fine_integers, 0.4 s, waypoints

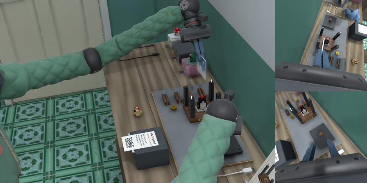R 842 -37 910, 21 59 -78, 94 -33 0, 40. L 879 343 970, 6 -62 -78, -99 -10 0, 2. Camera 517 -1003 1732, 6 84 -54, 99 -14 -9
84175,-3692,91037,-21595,-15291,-7693,4019,87857,34312,96996,19362,-17469,6759,199

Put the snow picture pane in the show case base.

84183,-3679,91031,-21599,-15293,-7691,4019,87199,32327,98720,22145,-14671,7798,4
